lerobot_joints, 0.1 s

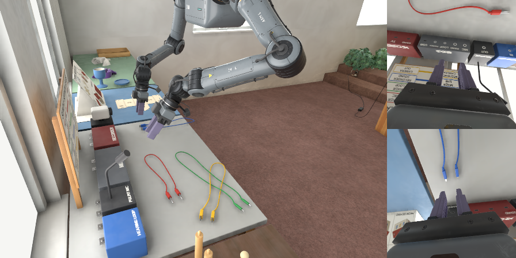R joints -2 27 -35 100 -42 -68 77, 336 -155 107, 18 1 -98, -8 100 0, 25. L joints -14 61 -35 123 -5 -49 67, 371 285 220, 57 -4 -82, 8 100 1, 35. Torso joints 651. Base. Camera 533 1103 699, -33 -81 -49, -93 37 2
{"right_j1.pos": -2.4, "right_j2.pos": 27.2, "right_j3.pos": -34.9, "right_j4.pos": 100.4, "right_j5.pos": -42.1, "right_j6.pos": -68.1, "right_j7.pos": 76.8, "right_grip.pos": 27, "left_j1.pos": -13.5, "left_j2.pos": 61.3, "left_j3.pos": -35.3, "left_j4.pos": 123.0, "left_j5.pos": -5.3, "left_j6.pos": -49.2, "left_j7.pos": 66.9, "left_grip.pos": 37, "t1.pos": 651.5, "forward.pos": 0.0, "left.pos": 0.0, "turn_left.pos": 0.0}

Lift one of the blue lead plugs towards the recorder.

{"right_j1.pos": 0.3, "right_j2.pos": 22.6, "right_j3.pos": -37.2, "right_j4.pos": 91.7, "right_j5.pos": -41.4, "right_j6.pos": -68.0, "right_j7.pos": 75.2, "right_grip.pos": 27, "left_j1.pos": -13.5, "left_j2.pos": 61.2, "left_j3.pos": -35.4, "left_j4.pos": 123.0, "left_j5.pos": -5.4, "left_j6.pos": -49.1, "left_j7.pos": 66.9, "left_grip.pos": 38, "t1.pos": 651.5, "forward.pos": -0.1, "left.pos": 0.1, "turn_left.pos": 0.0}
